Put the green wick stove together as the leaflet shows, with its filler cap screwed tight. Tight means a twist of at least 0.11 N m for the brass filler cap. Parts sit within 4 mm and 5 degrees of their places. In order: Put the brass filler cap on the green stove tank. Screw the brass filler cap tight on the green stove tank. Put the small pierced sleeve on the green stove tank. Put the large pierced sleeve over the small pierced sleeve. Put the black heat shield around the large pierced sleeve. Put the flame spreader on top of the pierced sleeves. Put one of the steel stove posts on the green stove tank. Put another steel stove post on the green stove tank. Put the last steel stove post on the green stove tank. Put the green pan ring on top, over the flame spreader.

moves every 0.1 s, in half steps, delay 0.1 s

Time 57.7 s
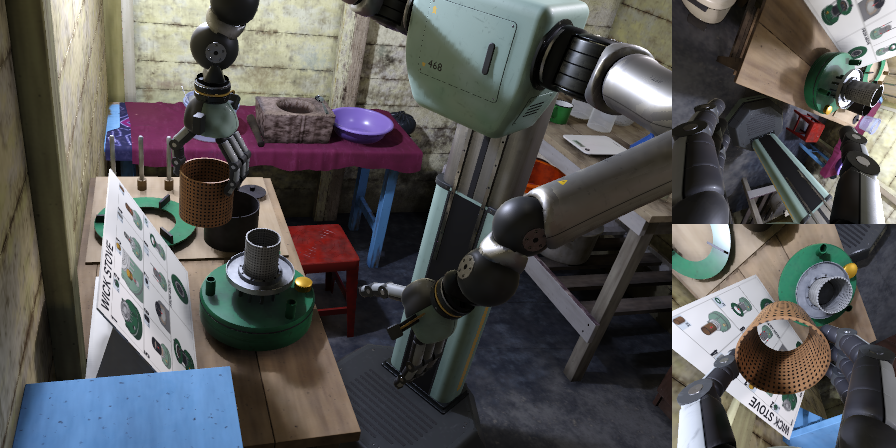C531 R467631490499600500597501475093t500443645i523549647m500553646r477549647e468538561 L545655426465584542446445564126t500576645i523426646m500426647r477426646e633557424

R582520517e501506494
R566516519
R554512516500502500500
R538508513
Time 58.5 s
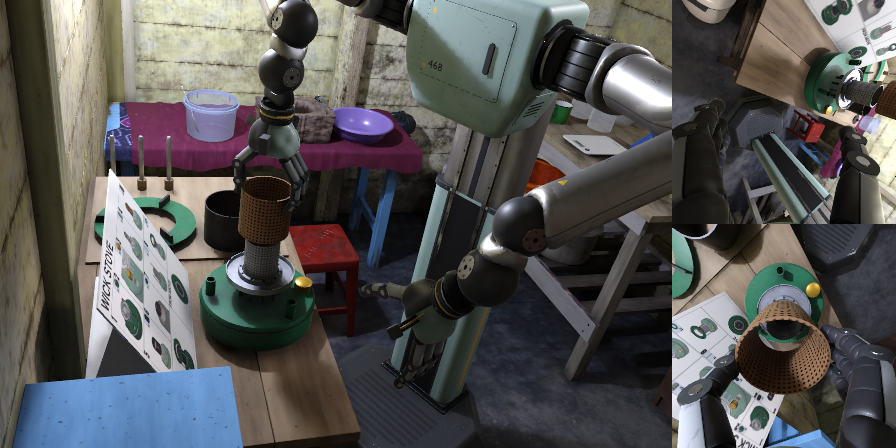C531 R489637494499600500596501473093t500443645i523549647m500553646r477549647e468540560 L545655426465584542446445564126t500576645i523426646m500426647r477426646e633557424

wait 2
R501498504
R499498506
R498500507
R499500506
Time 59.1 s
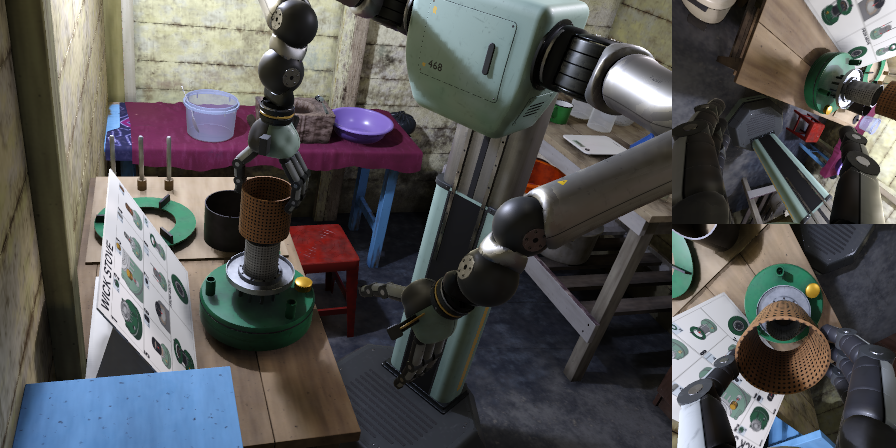C531 R488637495499600500596501473093t500443645i523549647m500553646r477549647e468540561 L545655426465584542446445564126t500576645i523426646m500426647r477426646e633557424

R501498504
hold
R500500503
R501516502
R501536502500500497500
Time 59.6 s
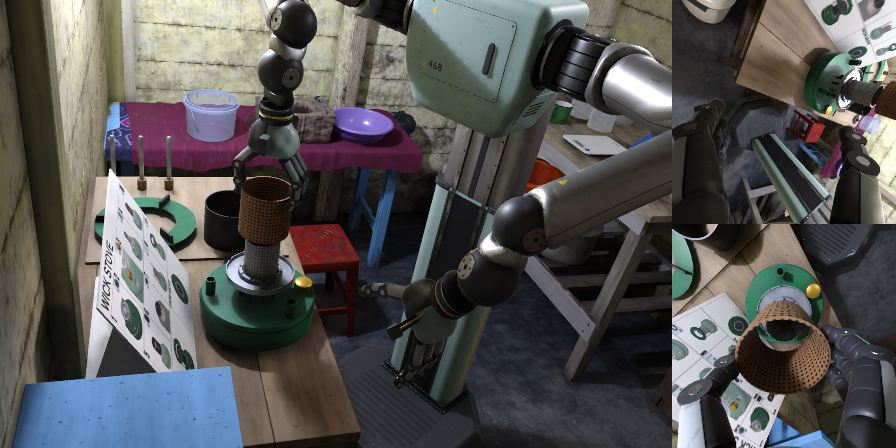C531 R489639495499600500596500473093t500443645i523549647m500553646r477549647e467541561 L545655426465584542446445564126t500576645i523426646m500426647r477426646e633557424

R500556503
R500570503
R500570503
R501560504e504530482
